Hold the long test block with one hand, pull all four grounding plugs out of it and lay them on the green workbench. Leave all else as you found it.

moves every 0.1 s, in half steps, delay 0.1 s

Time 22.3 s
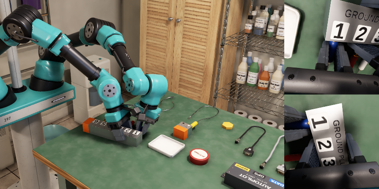C526 R487671504531594485456500410052 L503669513477597491411483542015

L515500529
L515500526
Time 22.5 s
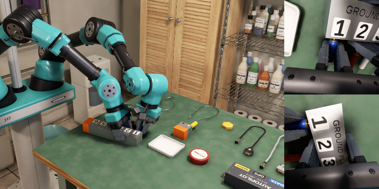C526 R487671504531594485456500410052 L503669514477597491411483542015

L515500526
L515500529
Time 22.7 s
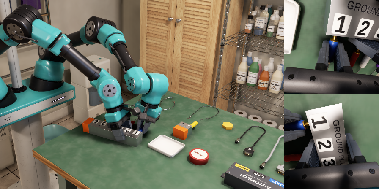C526 R487671504531594485456500410052 L504669515477597491411483542015

L510500522
L509500516
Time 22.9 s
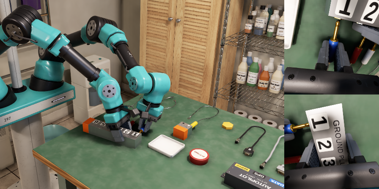C526 R487671502530594483451500413052 L506669518477597493411482542015

L508502512501502497500
L507506507502504496500
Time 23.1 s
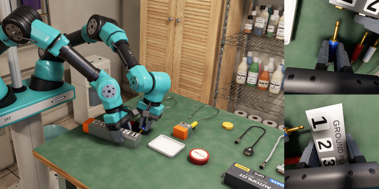C526 R486671502530594483451500413052 L507669520478597493411483542015

L505510504505504494500
L504516502505504494500
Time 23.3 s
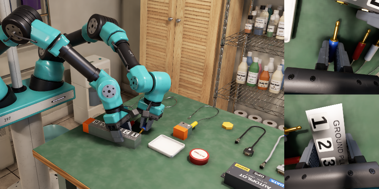C526 R486671502530594483450500413052 L507670521479598494411484543015

L503514501505506494500
L503510501504504495500
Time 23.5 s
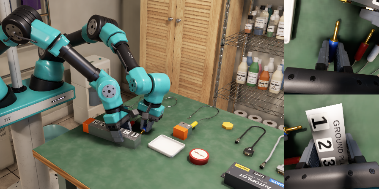C526 R486671502529594483450500413052 L508672521482598496411485544015

hold
hold
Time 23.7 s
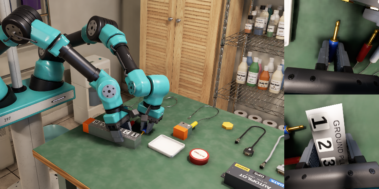C526 R486671502529594483450500413052 L508673521483599498412486545015

hold
R500500500500500500510 L501500502500502500511
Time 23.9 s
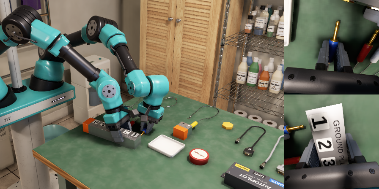C526 R486671502529594483450500413052 L508673521484599498412486545015

hold
hold
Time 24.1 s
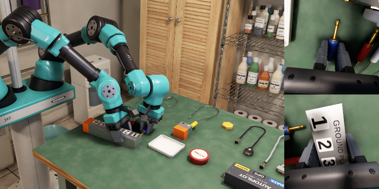C526 R486671502529594483450500413058 L508673521484599499412486546023

hold
R498492501 L502494499
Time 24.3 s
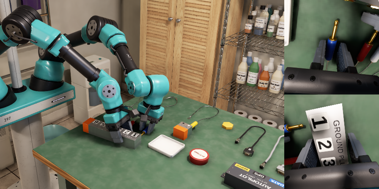C526 R486671502529594483450500413062 L508673521484599499412486546026

R495478503 L504478499
R487458506 L507456503
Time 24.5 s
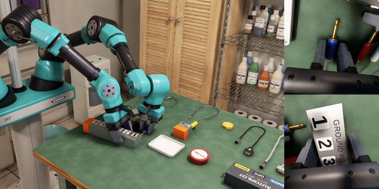C526 R486670502529594483450500413062 L509672521484599499412486546026

R477440509 L509438506
R466428507500502500506 L508426519500498500517
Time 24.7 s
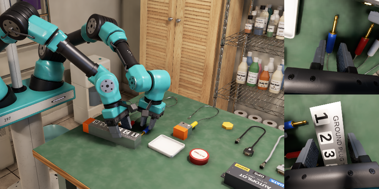C526 R484664503530594483451500413062 L509666521484599498412486546026

R456424499 L505420535
R452424497500500500510 L502422545500500500528
